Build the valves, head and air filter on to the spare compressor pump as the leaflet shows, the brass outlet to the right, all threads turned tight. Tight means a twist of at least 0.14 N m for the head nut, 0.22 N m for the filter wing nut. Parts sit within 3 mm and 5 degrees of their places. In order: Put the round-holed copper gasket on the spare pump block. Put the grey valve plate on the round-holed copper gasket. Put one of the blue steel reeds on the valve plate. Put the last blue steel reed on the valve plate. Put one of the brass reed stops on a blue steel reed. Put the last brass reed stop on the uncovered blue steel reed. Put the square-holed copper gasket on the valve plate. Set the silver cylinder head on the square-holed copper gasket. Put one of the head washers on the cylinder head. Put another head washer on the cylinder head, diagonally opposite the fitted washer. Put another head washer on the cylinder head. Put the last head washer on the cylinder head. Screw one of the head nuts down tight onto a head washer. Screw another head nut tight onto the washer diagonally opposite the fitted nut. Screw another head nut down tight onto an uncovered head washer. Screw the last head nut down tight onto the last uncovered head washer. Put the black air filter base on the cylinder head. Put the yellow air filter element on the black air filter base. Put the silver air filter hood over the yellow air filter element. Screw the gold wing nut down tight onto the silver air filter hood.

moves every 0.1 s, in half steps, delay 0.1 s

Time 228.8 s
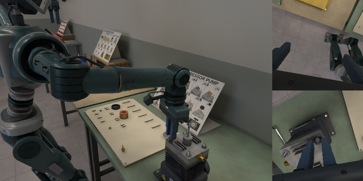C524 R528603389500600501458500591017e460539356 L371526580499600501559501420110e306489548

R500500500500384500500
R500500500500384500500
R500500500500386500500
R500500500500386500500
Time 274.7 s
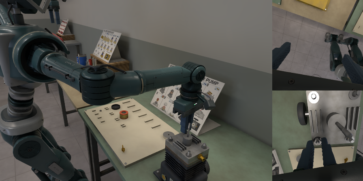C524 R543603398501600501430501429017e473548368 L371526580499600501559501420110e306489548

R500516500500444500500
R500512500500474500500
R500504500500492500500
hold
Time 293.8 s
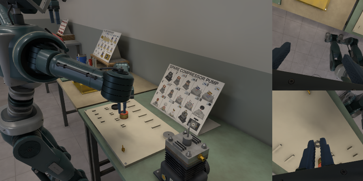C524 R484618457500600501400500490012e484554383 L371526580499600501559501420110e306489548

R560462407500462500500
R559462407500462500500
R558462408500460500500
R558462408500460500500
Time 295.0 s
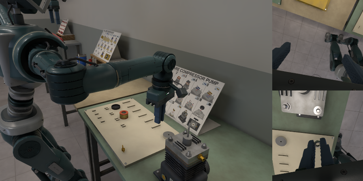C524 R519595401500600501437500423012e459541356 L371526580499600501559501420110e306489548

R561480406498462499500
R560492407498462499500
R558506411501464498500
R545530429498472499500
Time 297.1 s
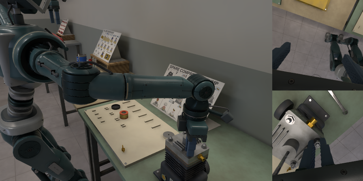C524 R540605371500600500495500400012e465543360 L371526580499600501559501420110e306489548

hold
R502504501501546498500
R502504501499592497500
R502504501498614499500
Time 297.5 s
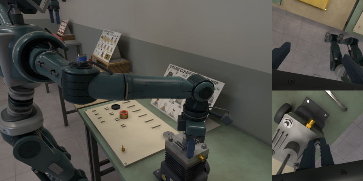C524 R540605371500600500474500403012e465543360 L371526580499600501559501420110e306489548

R502504501500616500500
R501504503500616500500
R501504503501616498500
R501504503499618497500
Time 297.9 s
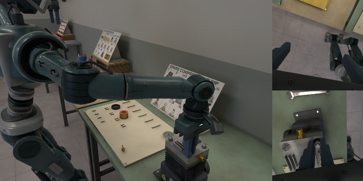C524 R540605371500600500417500444012e465543360 L371526580500600501559501420110e306489548

R501504503498618499500
R501502503500616500500
R501502503500616500500
R501502503501616498500
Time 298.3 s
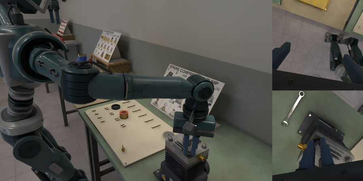C524 R539605371500600500406500533012e465543360 L371526580499600501559501420110e306489548

R502502501501616498500
R502502501500616500500
R502502501498616499500
R502502501498616499500
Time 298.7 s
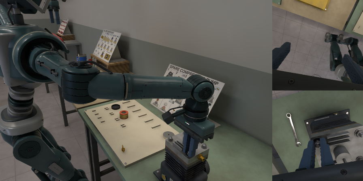C524 R539605371500600500460500592012e465543360 L371526580500600501559501420110e306489548

R502502501499616497500
R502502501499616497500
R502502501498616499500
R502502501500616500500
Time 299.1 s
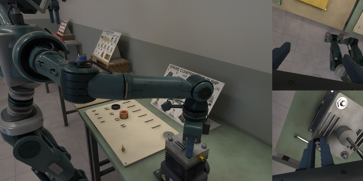C524 R539605371500600500541500591012e465543360 L371526580499600501559501420110e306489548

R502502501500614500500
R500502500498614499500
R500502500498616499500
R500502500498616499500
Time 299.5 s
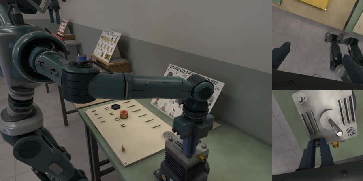C524 R539605371500600500595500532012e465543360 L371526580499600501559501420110e306489548

R500500500501616498500
R500500500501614498500
R500500500500614500500
R500500500500616500500
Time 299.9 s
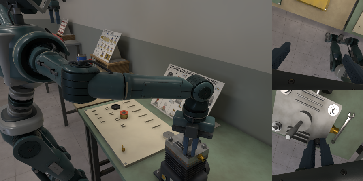C524 R540605371500600500588500452012e465542360 L371526580499600501559501420110e306489548

R500500500498608499500
R500500500500570500500
hold
R500500500500504500500
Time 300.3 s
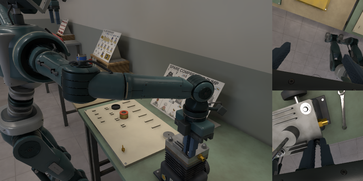C524 R540605371500600500545500411012e465542360 L371526580499600501559501420110e306489548

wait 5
R500498500
hold
hold
R500498500500500500510
R500498500500500500505
hold
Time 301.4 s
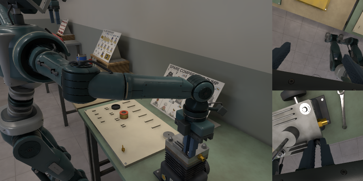C524 R540605371500600500544500410017e465542360 L371526580499600501559501420110e306489548

hold
R500496500500492500500
R500488500500476500500
R500484500500448500500
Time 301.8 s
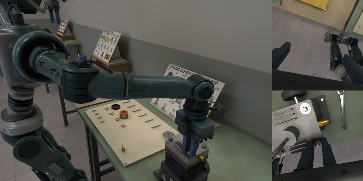C524 R540605371500600500546500411017e465542360 L371526580499600501559501420110e306489548

R500490500500416500500
R500498500500394500500
R500502500500386500500
R500500500500386500500
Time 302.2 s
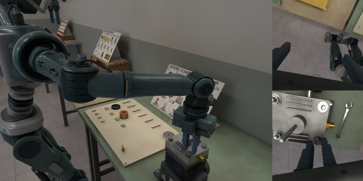C524 R540603371501600500585500447017e465542360 L371526580499600501559501420110e306489548

R500500500499386502500
R498500499499384502500
R500500500502384501500
R500500500502384501500
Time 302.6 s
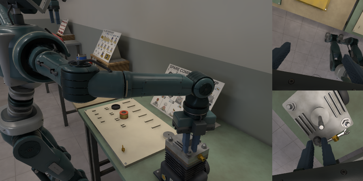C524 R539603371500600500599500516017e465542360 L371526580499600501559501420110e306489548

R500500500500386500500
R500500500500384500500
R500500500500384500500
R500500500500384500500
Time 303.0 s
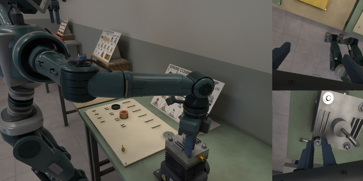C524 R539603371500600500547500588017e465542360 L371526580499600501559501420110e306489548

R500500500500386500500
R500500500502386501500
R500500500501386503500
R500500500499384502500
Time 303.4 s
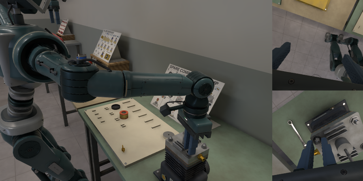C524 R539603371501600500467500594017e464542360 L371526580499600501559501420110e306489548

R500500500500384500500
R500500500502386501500
R500500500502384501500
R500500500500384500500
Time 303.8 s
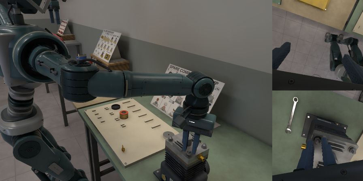C524 R539603371500600500408500540017e465542360 L371526580499600501559501420110e306489548

R500500500500384500500
R500500500500386500500
R500500500502386501500
R500504500501402503500
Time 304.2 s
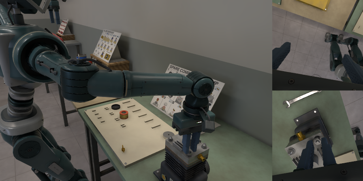C524 R539603371501600500405500469017e464541360 L371526580499600501559501420110e306489548

R500514500499430502500
R500516500500460500500
R500508500500482500500
hold
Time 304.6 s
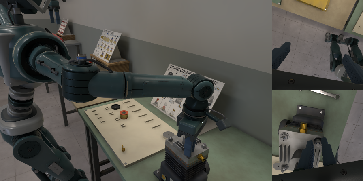C524 R539605371500600500442500418017e465542360 L371526580499600501559501420110e306489548

R500500500
hold
R500500500500500500483
hold
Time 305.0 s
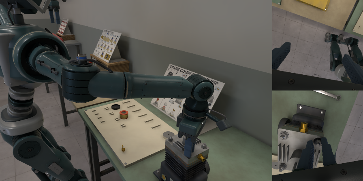C524 R539605371500600500444500417016e465542360 L371526580499600501559501420110e306489548

hold
hold
R500500500501524498500
R500500500501568498500
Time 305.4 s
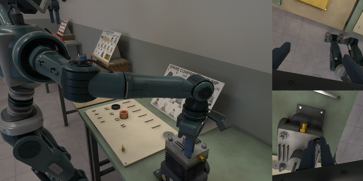C524 R539605371500600500443500418012e465542360 L371526580499600501559501420110e306489548

R500500500500600500500
R502500501500612500500
R502500501498612499500
R500500500498612499500
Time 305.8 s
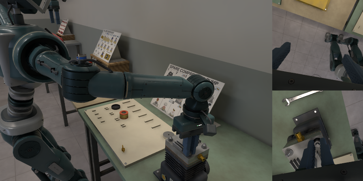C524 R539605371500600500404500473012e465542360 L371526580499600501559501420110e306489548

R500500500498614499500
R500500500501612498500
R500500500499612497500
R500500500498612499500
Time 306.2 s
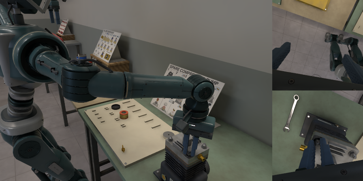C524 R539605371500600500414500551012e465542360 L371526580499600501559501420110e306489548

R500500500500614500500
R500500500500614500500
R500500500498612499500
R500500500498612499500
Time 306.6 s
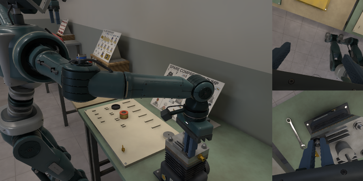C524 R539605371500600500477500597012e465542360 L371526580499600501559501420110e306489548

R500500500498612499500
R500500500500612500500
R500500500500614500500
R500500500498612499500
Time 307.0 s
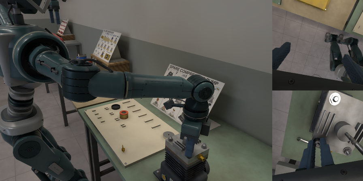C524 R539605371500600500546500589012e465542360 L371526580499600501559501420110e306489548

R500500500498612499500
R500500500498612499500
R502500501500612500500
R502500501500612500500
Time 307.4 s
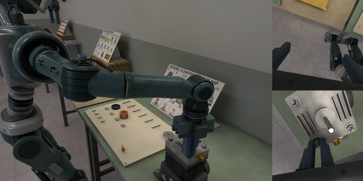C524 R539605371500600500598500519012e465541360 L371526580499600501559501420110e306489548

R502500501498614499500
R502500501498614499500
R502498501499614497500
R502500501499612497500
